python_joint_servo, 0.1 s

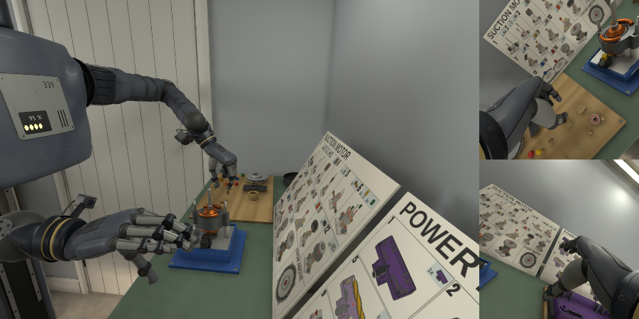R joints -30 12 -22 138 -50 -28 52, 413 -124 126, 76 11 -64, 65 -3 76, 96, tips 15 -12 123, 21 106 124, 4 106 125, -13 107 122, -28 104 102. L joints 79 82 -105 132 41 -45 51, 418 279 82, 0 1 -100, -95 31 0, 15, tips 15 -26 124, 15 -68 125, 7 -43 74, -10 -40 66, -22 -38 59. Torso joints 751. Base. Camera 561 -421 372, -12 95 -28, 99 12 -1
right.servo_j([-0.523, 0.206, -0.392, 2.410, -0.876, -0.490, 0.902])
right.gripper.move(0.096)
right.move_thumb(0.015, -0.012, 0.123)
right.move_index(0.021, 0.106, 0.124)
right.move_middle(0.004, 0.106, 0.125)
right.move_ring(-0.013, 0.107, 0.122)
right.move_little(-0.028, 0.104, 0.102)
left.servo_j([1.381, 1.431, -1.828, 2.311, 0.716, -0.788, 0.897])
left.gripper.move(0.015)
left.move_thumb(0.015, -0.026, 0.124)
left.move_index(0.015, -0.068, 0.125)
left.move_middle(0.007, -0.043, 0.074)
left.move_ring(-0.010, -0.040, 0.066)
left.move_little(-0.022, -0.038, 0.059)
torso.move(0.751)
base.move(0.000, 0.000, 0.000)

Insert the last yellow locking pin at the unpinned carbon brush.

right.servo_j([-0.523, 0.206, -0.392, 2.411, -0.876, -0.492, 0.901])
left.servo_j([1.391, 1.561, -1.835, 2.189, 1.053, -0.598, 0.390])
left.move_middle(0.007, -0.044, 0.073)
left.move_little(-0.021, -0.038, 0.059)
